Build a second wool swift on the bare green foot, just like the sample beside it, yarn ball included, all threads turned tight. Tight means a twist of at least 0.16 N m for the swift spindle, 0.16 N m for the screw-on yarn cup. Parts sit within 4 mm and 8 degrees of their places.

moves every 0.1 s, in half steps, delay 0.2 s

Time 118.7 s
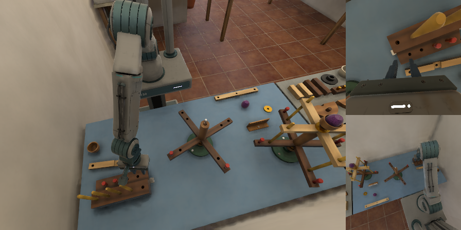C558 R449678287499599487400499499031e466553351

R405518478500470500500
R419516478498478499500
R440518482500488500500
R457518486
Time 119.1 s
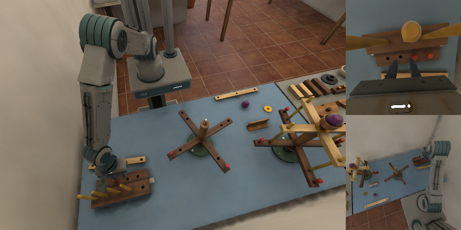C558 R432681283503599487402500480031e452557348

R479514491
hold
hold
hold
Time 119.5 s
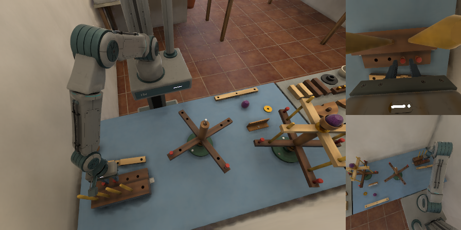C558 R424684281503599487403500476031e445562345

hold
R500500500
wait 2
R500516500
R501532498
R501542498
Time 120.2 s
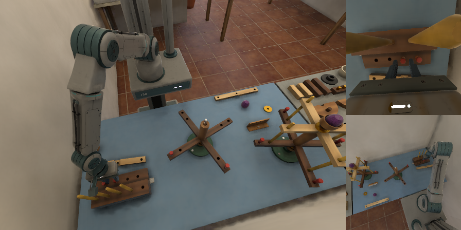C558 R424684281503599487403500477031e445562345

R501538498498500499500
R501522503
R499508502
hold
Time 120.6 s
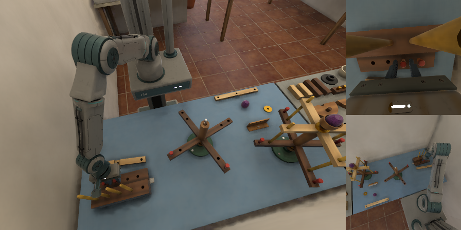C558 R424692281504599486403500477031e443567342

R500500500500500500469
hold
hold
hold
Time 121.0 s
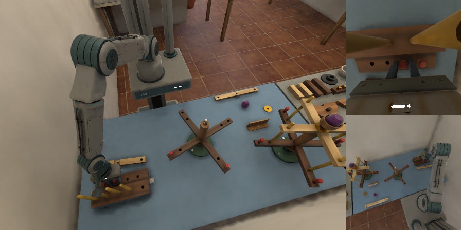C558 R424692281504599486403500477016e443567342

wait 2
R500482500
R502464501
R507458507e519470515
R516466515500498500500
R536472533
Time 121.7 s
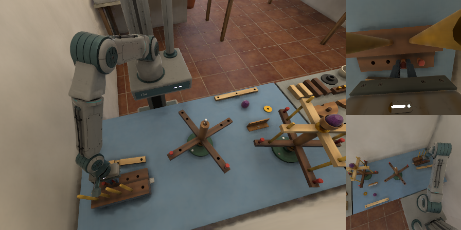C558 R424689281504599486403500477016e444564344

R555472551502496501500
R573472567502494501500
R583472574502494501500
R586472576500494500500
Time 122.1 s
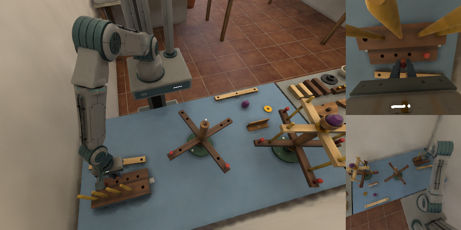C558 R433682289503599486403500475016e451554350

R587470575500494500500
R588472573503494499500
R590474571503494499500
R592476568503492499500
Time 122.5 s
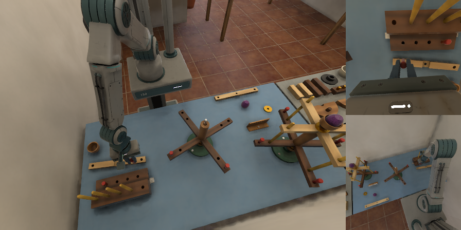C558 R448677302503599486404499471016e458545358

R595478567500492500500
R596478566500494500500
R598480565500494500500
R598480562503494499500
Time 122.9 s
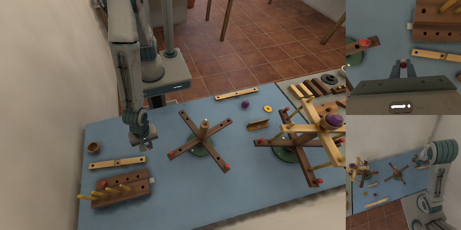C558 R468671318504599487406499466016e470536371

R600482559503494499500
R602482556502494501500
R603484554500494500500
R606486551500494500500
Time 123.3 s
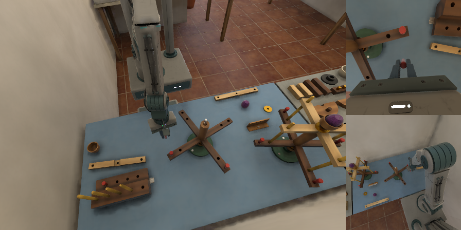C558 R486668329504599488407499463016e478532379

R607486549501494498500
R610488544501494498500e556502546
R611490542502494501500e555506544
R613494536502492501500e555512536
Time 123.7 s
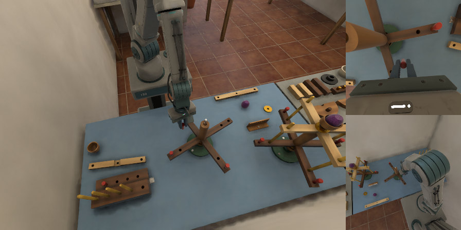C558 R507665339504599488409499459016e489531389

R612496531500492500500
R613498525501494498500
R614500523500494500500
R614504516500494500500
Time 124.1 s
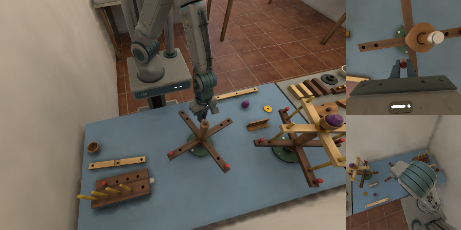C558 R532663347504599489411499454016e503534398

R610508511500494500500
R592510503501494498500
R572512500
R550514497
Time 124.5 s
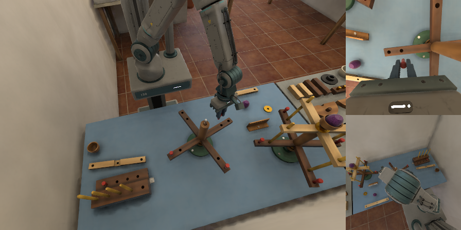C558 R555664350504599489413498450016e514540400

R537518498500498500500
R521514497
hold
hold
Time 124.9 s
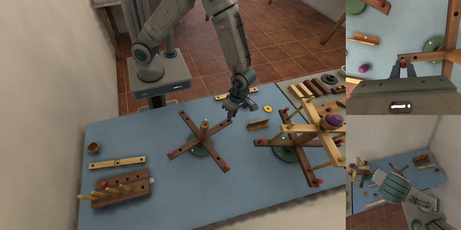C558 R565667350504599490414499449016e520545399

hold
hold
hold
hold
R495508504498500499500
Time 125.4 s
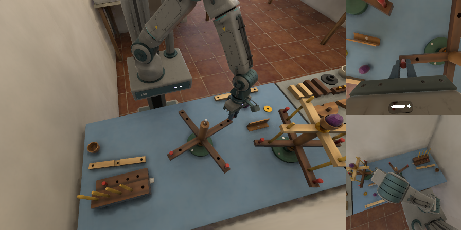C558 R565668349505599490414499449016e520545399

R493516507496500499500
R493518507496500499500
R498518503
R497518501
R498518499
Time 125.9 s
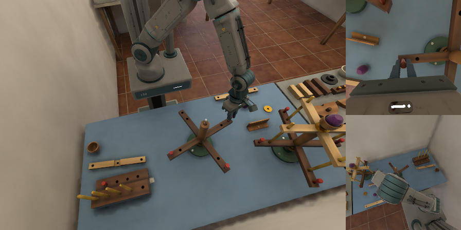C558 R564670350505599488414498449016e520545400

hold
hold
R500500500
hold
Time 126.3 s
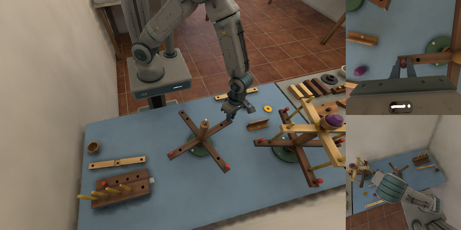C558 R564673350505599487414498449016e522547399

hold
R500500500500500500512
hold
hold
hold
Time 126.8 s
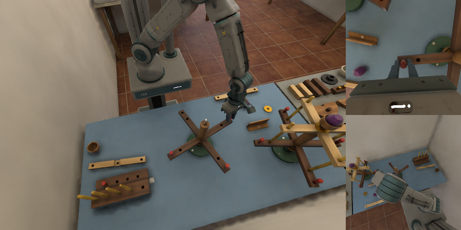C558 R564673350505599487414498449028e522547399

R500488500
R500472500
R493462500
R483466501
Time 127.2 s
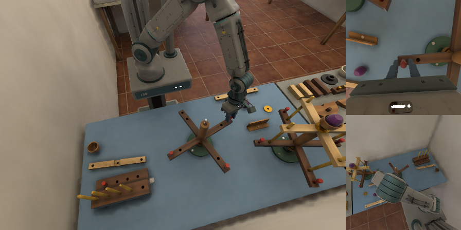C558 R564671350505599488414498449028e521546399

R457474500
R429476499
R402478493498502499503
R390482485497504498500
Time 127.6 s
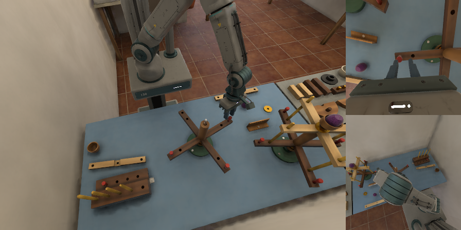C558 R558666351505599487414498449028e517542401

R383488478497506498500
R383494471497506498500
R383498466497506498500
R385502460497508498500
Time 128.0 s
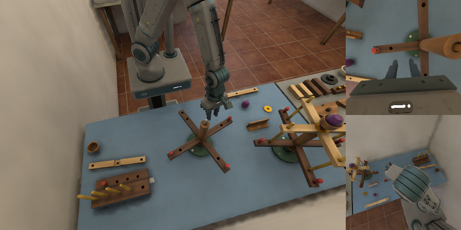C558 R533662346507599485412499452031e500533398

R388506455496508499500
R389510451496506499500
R391514447496506499500
R392514443497508498500
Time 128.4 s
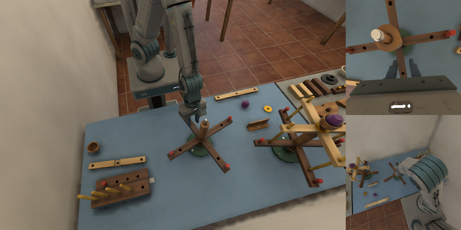C558 R511663338507598482410499456031e489530391

R393516441497508498500
R397518439497506498500
R398520437494506498500
R397520434494506498500
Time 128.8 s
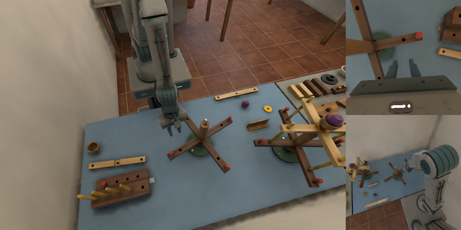C558 R489666326508597479408499460031e475532380

R397518434496508499500
R397520434497508498500
R400520434496506499500
R400520434494506498500
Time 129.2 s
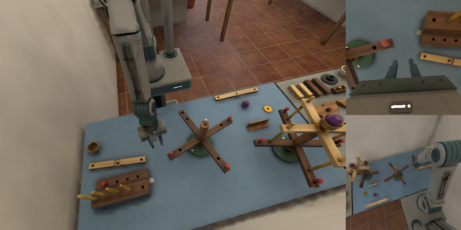C558 R469671313508597476406499465031e460536370

R400518434494506498500
R399518436494508498500
R399518436496508499500e439538469
R400518437497506498500e442540471
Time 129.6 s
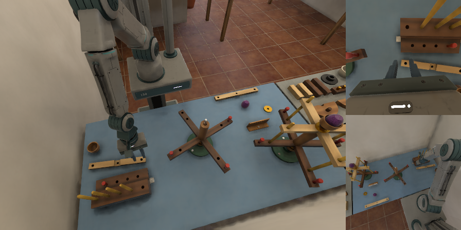C558 R449675300508596472405499469031e445543363

R399516436496506499500
R396516436494506498500
R403518443494506498500
R412518452496506499500
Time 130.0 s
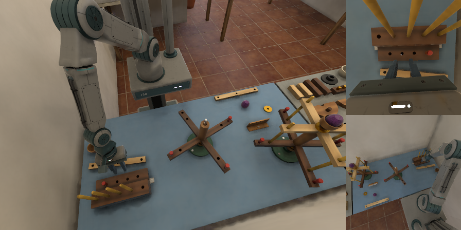C558 R431678288508595470404500473031e436549358

R429520463497506501500
R448520473
R469518485498502499500
R487510494
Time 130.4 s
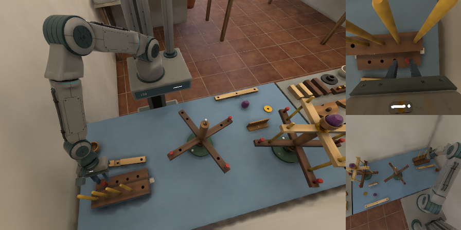C558 R415682279508594467403500477031e426558354

hold
hold
hold
hold
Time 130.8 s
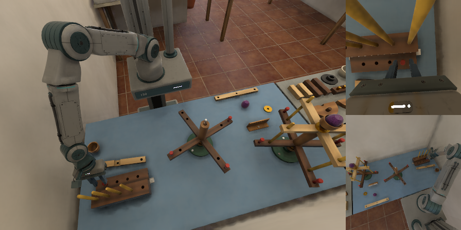C558 R412684278508594467403500477031e423562353

R504514498
R507530497
R505540496
R501538498
R500524500
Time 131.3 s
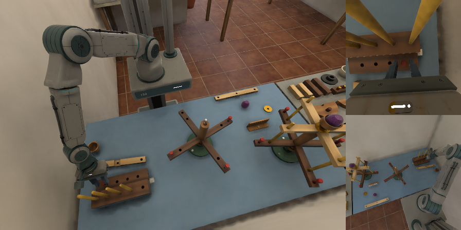C558 R413688277508594467403500477031e423564352

hold
hold
R500498500500500500469
hold
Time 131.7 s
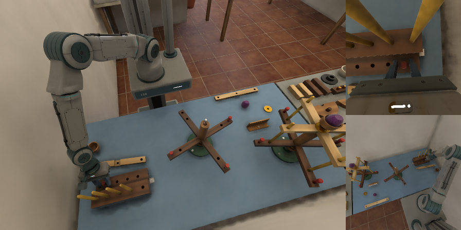C558 R413692277508594467403500477031e421567350

R500500500
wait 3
R500482500
R502464501
R506458506
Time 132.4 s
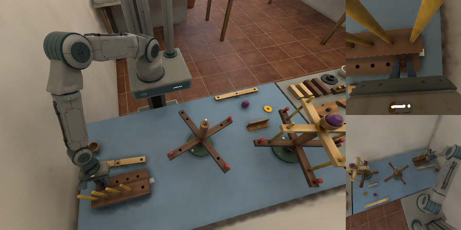C558 R413692277508594467403500477016e422566350

R513468516500504500500
R529476536500512500500
R547476553500522500500
R568474567500530500500
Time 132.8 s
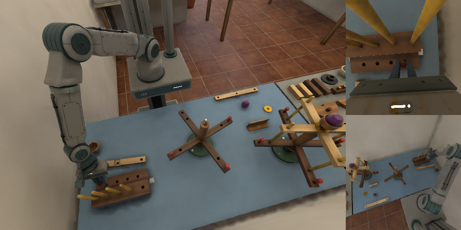C558 R414684279507594466402500479016e425559354

R581474573500534500500
R588474573502534501500
R590476571503536499500
R592478568501536498500
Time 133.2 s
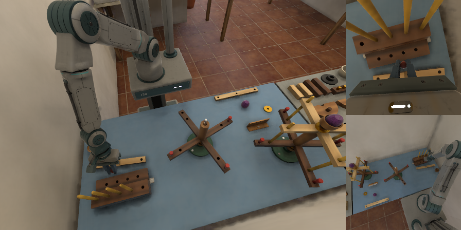C558 R428679293500594465400500500016e440547359

R595482567500536500500
R590482567500534500500
R590484564503532499500
R580486560503530499500
